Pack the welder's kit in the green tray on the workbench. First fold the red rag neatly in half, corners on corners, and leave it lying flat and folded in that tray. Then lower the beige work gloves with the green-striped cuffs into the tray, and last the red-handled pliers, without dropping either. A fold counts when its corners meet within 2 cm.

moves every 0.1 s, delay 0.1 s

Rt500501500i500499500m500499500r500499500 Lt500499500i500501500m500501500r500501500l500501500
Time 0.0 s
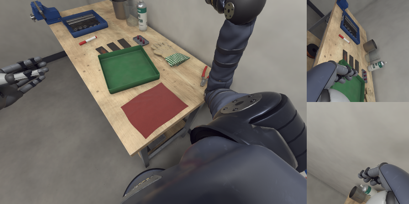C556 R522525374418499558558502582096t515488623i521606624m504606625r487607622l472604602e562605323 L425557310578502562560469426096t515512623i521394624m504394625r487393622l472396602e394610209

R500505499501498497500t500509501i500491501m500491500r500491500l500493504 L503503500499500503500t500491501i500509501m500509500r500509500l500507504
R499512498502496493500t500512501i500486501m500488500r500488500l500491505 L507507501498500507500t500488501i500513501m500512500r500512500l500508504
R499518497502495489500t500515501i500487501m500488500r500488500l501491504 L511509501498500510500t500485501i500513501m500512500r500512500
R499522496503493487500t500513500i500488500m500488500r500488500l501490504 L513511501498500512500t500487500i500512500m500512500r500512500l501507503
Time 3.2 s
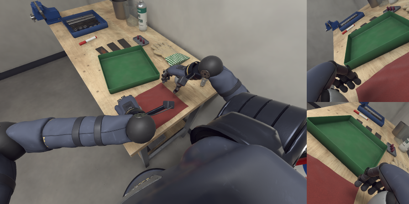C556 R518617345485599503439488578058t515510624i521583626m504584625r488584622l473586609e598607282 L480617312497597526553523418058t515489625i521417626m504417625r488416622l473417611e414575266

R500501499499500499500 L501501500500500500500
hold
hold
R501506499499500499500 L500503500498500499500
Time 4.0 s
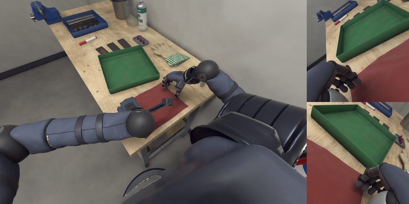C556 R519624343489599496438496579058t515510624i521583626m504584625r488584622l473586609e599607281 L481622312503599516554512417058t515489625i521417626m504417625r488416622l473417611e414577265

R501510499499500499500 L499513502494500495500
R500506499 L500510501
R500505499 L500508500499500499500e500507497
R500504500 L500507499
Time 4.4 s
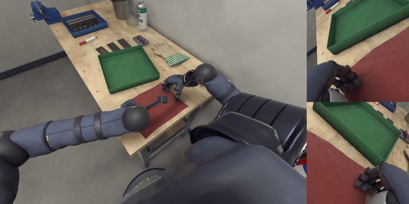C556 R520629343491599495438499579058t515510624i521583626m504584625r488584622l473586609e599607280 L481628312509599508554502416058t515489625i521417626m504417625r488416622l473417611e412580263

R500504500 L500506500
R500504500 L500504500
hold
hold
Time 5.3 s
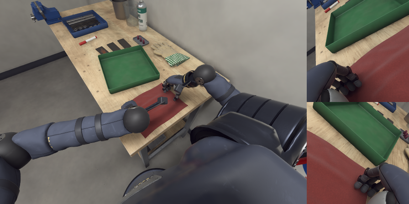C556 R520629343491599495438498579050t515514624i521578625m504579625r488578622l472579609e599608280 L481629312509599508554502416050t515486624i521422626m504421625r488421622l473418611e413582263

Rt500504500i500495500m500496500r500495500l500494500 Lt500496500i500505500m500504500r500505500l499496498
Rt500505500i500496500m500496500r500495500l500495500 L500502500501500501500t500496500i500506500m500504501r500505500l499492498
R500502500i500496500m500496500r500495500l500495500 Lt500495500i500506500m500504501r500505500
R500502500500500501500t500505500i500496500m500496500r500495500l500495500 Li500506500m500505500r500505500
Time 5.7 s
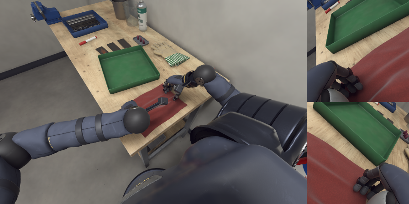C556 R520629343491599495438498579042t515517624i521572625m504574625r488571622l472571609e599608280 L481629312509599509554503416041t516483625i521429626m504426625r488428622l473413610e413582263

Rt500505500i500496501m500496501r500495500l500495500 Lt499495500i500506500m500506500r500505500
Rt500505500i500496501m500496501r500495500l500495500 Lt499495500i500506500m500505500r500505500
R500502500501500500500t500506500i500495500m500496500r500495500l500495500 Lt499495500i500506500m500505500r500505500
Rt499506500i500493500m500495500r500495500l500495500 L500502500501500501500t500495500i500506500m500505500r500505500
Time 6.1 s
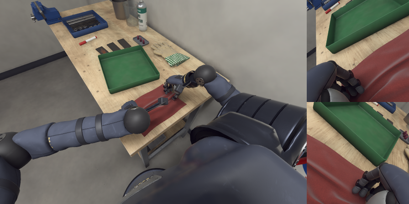C556 R520629343490599496438497579032t516521625i521567626m504570625r488565622l472564609e599608279 L481629312509599509554503416029t515479625i521437626m504432625r488435622l472410609e413582263

Rt499506500i500493500m500495500r500495500l500495500 Lt500494500i500506500m500505500r500505500
R500503501500500501500t499506500i500494500m500495500r500494500l500495500 L499503501t500494500i500506500m500505500r500505500
Rt500506500i500493500m500495500r500494500l500495500 Lt500494500i500507500m500505500r500505500
Rt500507500i500493500m500495500r500494500l501495500 Lt500494500i500507500m500505500r500505500
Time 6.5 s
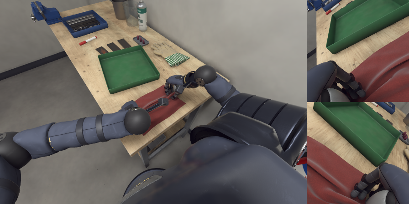C556 R520629343489599496438496578018t515528625i521558626m504563625r488557622l472557609e599608278 L481629312508599510554504416016t516473625i521445626m504439626r488442622l472410609e413582263

Rt500507499i500493499m500495500r500494500l501495500 Lt499494500i500507499m500505500r500505500
Rt499507500i500492499m500495500r500494500l500495500 Lt499493499i500506498m499505500r500506500
Rt499506500i500494499m500495500r500494500l500495500 Lt499493499m499505500r500506500
Rt499505500i500496499m499496500 Lt500494500m500505500r500506500
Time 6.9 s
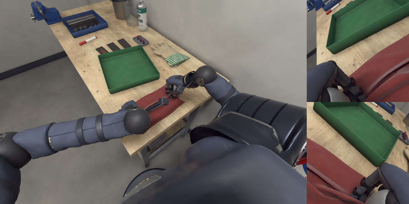C556 R520629343489599496438496578004t516534625i521550625m505557625r488550622l472551609e599608278 L481629313508599510554504416004t515467625i521452625m504445625r488448622l472410609e413582263

Rt499507499m499495500 Lt500495500m500505500
Rt499503499m500495500 Lt500494500m500505500
Ri500499500m500495500 Lt500496499i499500500m500501500
Rm500495500 L500503500t501481494i499508497m501504498
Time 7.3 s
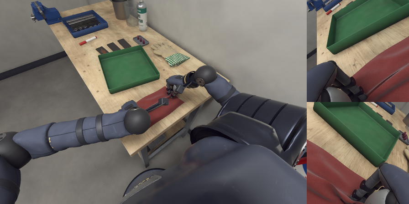C556 R520629343489599496438496578000t515535625i521549625m504551625r488547622l472549609e599608278 L481629313508599510554504416000t515465626i521451625m504450626r488453622l472410609e413582263

Rt501518494i499491496m500497498 Lt503467484i498517492m501508495l500501500
Rt503532486i498483492m501495496 Lt506458477i497523488m501512494l500502501
Rt505543477i497477488m501492494 Ll500502501
Ll500502501
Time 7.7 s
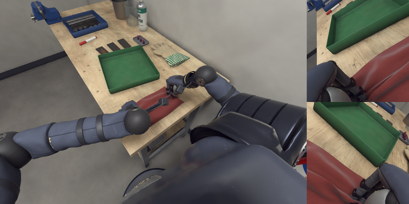C556 R520629343489599496438496578000t515537625i521550625m504548624r488547622l472549609e599608278 L481629312508599510554504416000t515462625i521451625m504452625r488453622l472411609e413582263

R500502501 Ll501501500
Rm502493496 Ll501499500
Ri497475487 Ll500499500
hold
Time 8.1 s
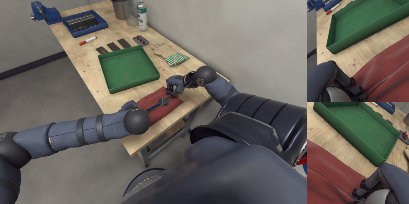C556 R520629343489599496438496578000t515539625i521550626m504548624r488547622l472549609e599608278 L481629312508599510554504416000t515462625i522450626m503453624r488453622l472411609e413582263

hold
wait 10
R499499501t505537480i497478489m500493496r500501500l500501500
R498496503t502521490i499493497m499502499r499508500l499506501
R497496503t500499498i499508499m499513501r500513501l499513501
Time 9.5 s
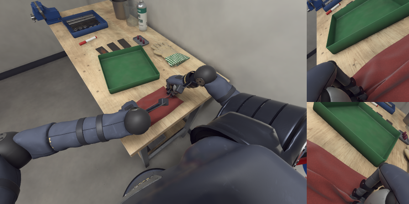C556 R520629343489599496438496578000t516539625i522550626m505549624r488548622l472550609e599608278 L481629312508599510554504416000t515462625i522450626m503453624r488453622l472412610e413582263

R498499503t499489500i499514500m499513501r500514500l500515500
R498500503t500485501i499515499m499515501r501508499
R498500503t500489501i500510500m500507501r500507499l501507499
R498500502t500496501i500503500
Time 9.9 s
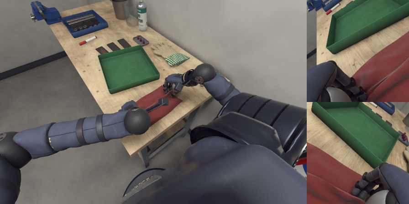C556 R519628344489599496438496578022t515529624i521565625m504565625r488563621l472565609e598608280 L481629312508599510554504416000t515462625i522450626m503454624r488453622l472412610e413582263

R498501502i500499500
R499503502t500501500l500501500
R499506501
hold
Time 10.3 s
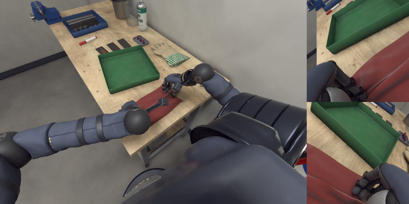C556 R518629345489599496438496578024t515527625i521566625m504566625r487566621l472568609e598608281 L481629312508599510554504416000t515462625i522450626m503454624r488453622l472412610e413582263

R500503500
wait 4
Rm499500500
Rt500502500i500499500m499498500r500499500l500499500
R500503499t500505500i500496500m500495500r500495500l500495500
R501503498
R502503498t500504500i500496500m500495500r500495500l500495500
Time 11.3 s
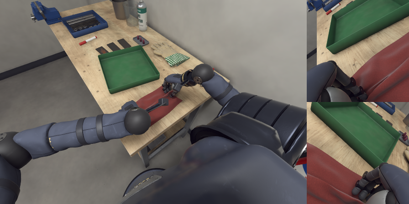C556 R518629345489599496438496578020t515529624i521564625m504564625r487565622l472566609e598608281 L481629312508599510554504416000t515461625i522450626m503453624r488453622l472412610e413582263

R502503498t500504500i500496500m500495500r500495500l500495500
R502503498t500504500i500496500m500496500r500495500l500495500
R502502498t500504500i500495500m500496500r500495500l500495500
R502502497t500504500i500495500m500496500r500495500l500495500
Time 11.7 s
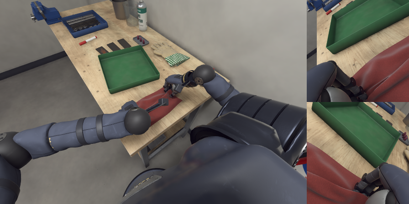C556 R519629344489599497438496578009t515534624i521559625m504557625r487558622l472559609e598608280 L481629312508599510554504416000t515461625i522450626m503453624r488453622l472412610e413582263

R502502497t499504500i500495500m500496500r500495500l500495500
Rt499504500i500495500m500496501r500495500l501495500
R501502499t500504500i500494500m500496501r500495500l501495500
Rt500505500i500494499m500495500r500495500l500496500
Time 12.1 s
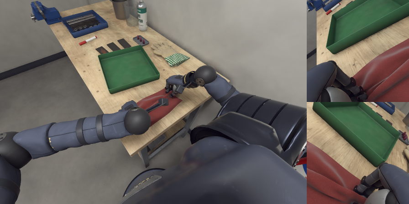C556 R520629343489599497438496579000t515539624i521554626m504553625r487552622l472553609e599608278 L481629312508599510554504416000t515461625i522450626m503453624r488453622l472412610e413582263

Rt500507500i500494499m500500499
Rt501514495i499491497m500496498
Rt503529487i498483493m501491496
Rt505541476i497475488m501487494
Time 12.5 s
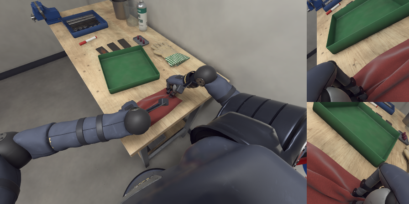C556 R520629343489599497438496578000t516539626i521552626m504552625r487547622l472549609e599608278 L481629312508599510554504416000t515461625i522450626m503453624r488453622l472412610e413582263

Rt505542476m501488494
hold
Ri495475487
hold
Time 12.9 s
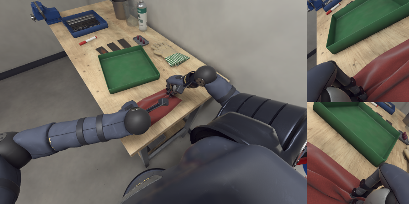C556 R520629343489599497438496579000t517542625i523552626m508550625r487547622l472549609e599608278 L481629312508599510554504416000t515461625i522450626m503453624r488453622l472412610e413582263

Rm497488494
hold
R500501500 L500500500
R500496500 L500495500
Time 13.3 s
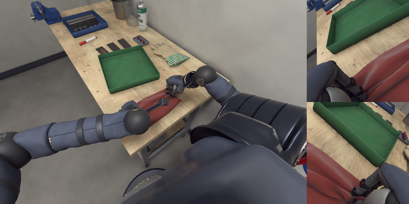C556 R520629343489599497438496578000t517542625i523552626m506550625r487547622l472549609e599608278 L481629312508599510554504416000t515461625i522450626m503453624r488453622l472412610e413582263

R500490501 L499488501
R499483501 L498480502501500500500
R497478502501500501500 L497474504502500501500
R495471506503500502500 L494467508503500502500e498484505
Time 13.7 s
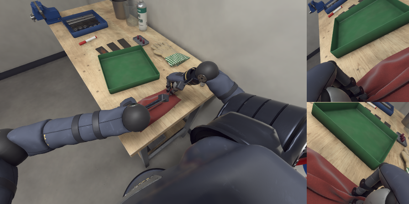C556 R519623343489599496438496578000t517542625i523552626m505550625r487547622l472549609e599607280 L480623313508599511554505416000t515461625i522450626m503454624r488453622l472412610e412579264

R493466510504500503500 L491462511504500503500e495470507
R492464512504500503500 L490461513504500503500e494462507
R490464513504500503500 L489463516505500503500e494457505
R489467516504500503500 L486468521505501503500e492461501
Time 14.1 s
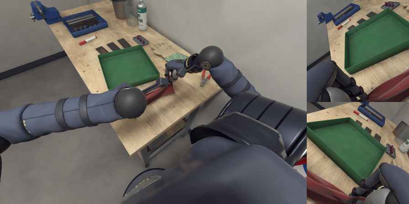C556 R516608348485599502439489578000t517542625i523552626m505550625r487547622l472549609e598604290 L476606318504598517554513417000t515461625i522450626m503454624r488453622l472412610e411567266

R487471521505501504500 L482474527505501503500e492474498
R483479528505503504500 L479484534504502503500e492488496
R480487534504504503500 L477493539504503503500
R480494537504505503500 L476498541504504503500
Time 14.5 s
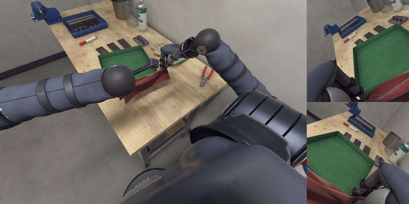C556 R508597361480597510442480579000t517542625i523552626m505550625r487547622l472549609e594596307 L466597334499597524551522416000t515461625i522450626m503454624r488453622l472412610e407554266

R480499537505505503500 L477500541504504502500
R479501537505505503500 L477501541505503502500
R479501538505505503500 L477501541505503502500
R479501538505505503500 L477501541504504502500
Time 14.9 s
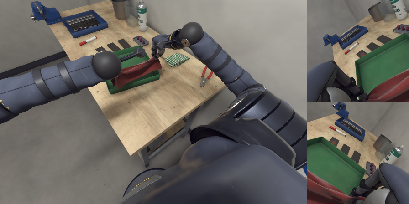C556 R500597376477596517448473581000t517542625i523552626m505550625r487547622l472549609e588595315 L458597351497596529546527415000t515461625i522450626m503454624r488453622l472412610e406553265

R478502537505505503500 L477502541504504503500
R478503537505505503500 L478502540504503503500e508508504
R479503536504504503500 L478503539504503502500e510509505
R481504533 L479505537503502501500
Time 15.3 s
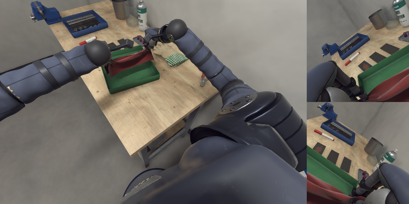C556 R491597393475594525456466583000t517542625i523552626m505550625r487547622l472549609e576598322 L447597369495594534540533415000t515461625i522450626m503454624r488453622l472412610e409554267

R482506529502501501500 L482506533502501501500
R484507525 L485508528
R488506519 L488507522
R494504510 L494504511
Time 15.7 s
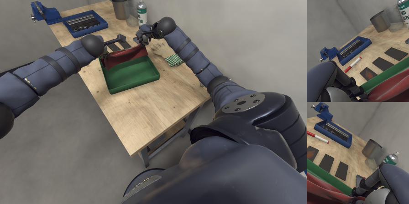C556 R484599406474593527457464583000t517542625i523552626m505550625r487547622l472549609e564599327 L439599383495593536538535415000t515461625i522450626m503454624r488453622l472412610e416557271

R498501502 L498502502
L500500499501500500500
hold
hold
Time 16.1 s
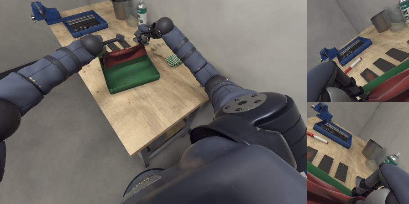C556 R483600408474593527457464583000t517542625i523552626m505550625r487547622l472549609e562599328 L438600385495593537538536415000t515461625i522450626m503454624r488453622l472412610e418558272

hold
L501501500
L501501500
hold
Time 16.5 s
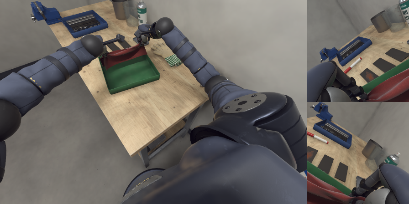C556 R483600407474593527457464583000t517542625i523552626m505550625r487547622l472549609e562599328 L439600385495593537538536415000t515461625i522450626m503454624r488453622l472412610e418558272

hold
hold
hold
hold
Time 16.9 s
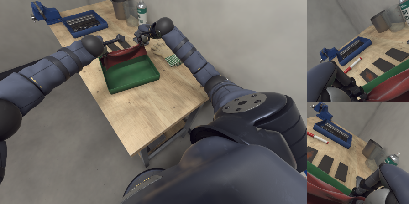C556 R483600407474593527457464583000t517542625i523552626m505550625r487547622l472549609e562599328 L439600385495593537538536415000t515461625i522450626m503454624r488453622l472412610e419558272

hold
hold
hold
hold
hold
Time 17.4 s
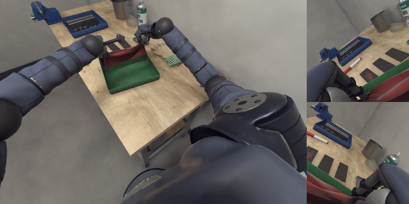C556 R483600407474593527457464583000t517542625i523552626m505550625r487547622l472549609e562599328 L439600385495593537538536415000t515461625i522450626m503454624r488453622l472412610e419558272

hold
hold
R498506505502500501500 L497506504502500501500
R495513509504500502500 L495513509505500502500
R493518512506500503500 L493518512506500503500
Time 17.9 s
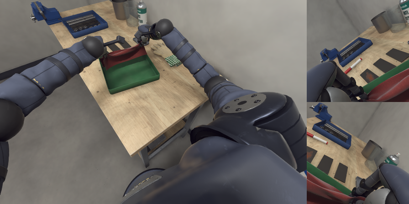C556 R482603410473592530458461582000t517542625i523552626m505550625r487547622l472549609e561600327 L438603387494591540538539416000t515461625i522450626m503454624r488453622l472412610e420560272

R493520513507500504500 L492520513506500504500
R495522507506500503500 L496522507506500503500
R499521499505501502500 L500521498505500502500
R504517488 L504517488
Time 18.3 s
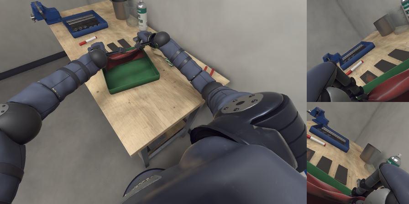C556 R480612413469587538460452578000t517542625i523552626m505550626r487547622l472549609e560606322 L435612390490588547536548420000t515461625i522450626m503454624r488453622l472412610e423567272

R508512479500500500500 L507513480500500500500
R510509476498500499500 L509509476498500499500
R510508476497500499500 L510508476497500499500
R510507477497500499500 L510508476497500499500
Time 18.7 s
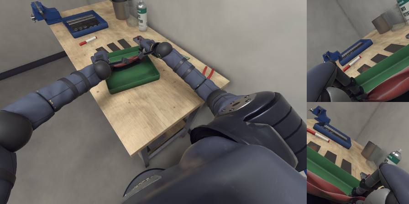C556 R484617403470588536460454579000t517542625i523552626m505550625r487547622l472549609e567609316 L439617381490588546536546419000t515461625i522450626m503454624r488453622l472412610e416569269

R510508477497500498500 L510508476497500498500
R510507477498500498500 L510507477497500498500
R510506477498500499500 L509506478497500499500
R509506478497500499500 L509506478498500499500
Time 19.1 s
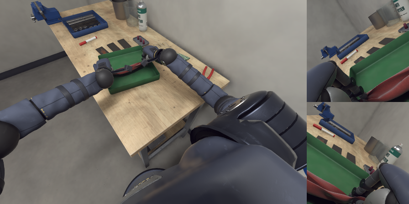C556 R488620394472590533459457581000t517542625i523552626m505550625r487547622l472549609e572610312 L443620372492590543537543417000t515461625i522450626m503454624r488453622l472412610e411569266

R508505480 L509506480498500499500
R507504483498500499500 L507505483498500499500
R506504486 L506504486498500499500
R503503491 L503502491
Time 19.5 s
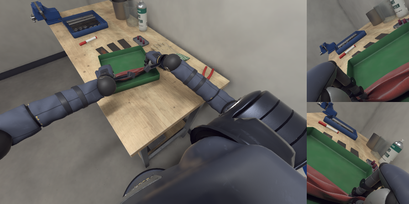C556 R491622386473591530459460582000t517542625i523552626m505550625r487547622l472549609e577611307 L447622363493591540538540416000t515461625i522449626m503454624r488453622l472412610e407570264

R501501497
hold
L500500501
hold
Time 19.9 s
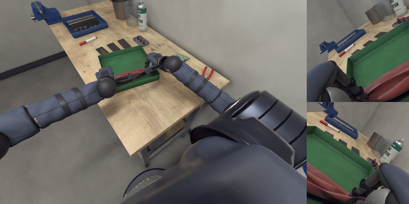C556 R492623384473591530459461582000t517542625i523552626m505550625r487547622l472549609e579612305 L447623362494592540538539416000t515461625i522449626m503454624r488453622l472412610e406571263

hold
L500499499
hold
L500499500
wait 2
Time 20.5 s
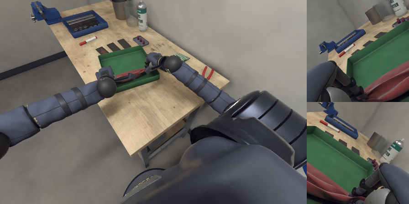C556 R492623384473591530459461582000t517542625i523552626m505550625r487547622l472549609e579612305 L448623362494592540538539416000t515461625i522449626m503454624r488453622l472412610e406570263

hold
R501500498504500501500 L502502498501499501500e502493504
R502501496508500503500 L504503497503499502500e504484507
R502501495511501504500 L504503496504498502500e506481508
R502501494512501505500 L503503496503498502500e509482509
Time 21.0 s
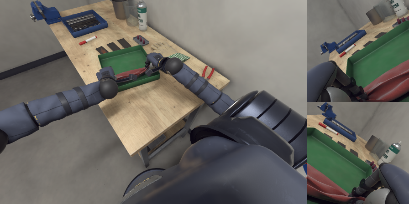C556 R492622384471589536459455580000t517542625i523552626m505550625r487547622l472549609e580613302 L448623361492591542538541417000t515461625i522449626m503454624r488453622l472412610e407566264

R502502494513501505500 L504504496503498502500e511483509
R502502494513501505500 L503504496503498502500i496525487e512484509
R503502495511501504500 L503504496503498503500e512486508
R502502496509501503500 L503503497503499502500e511490507
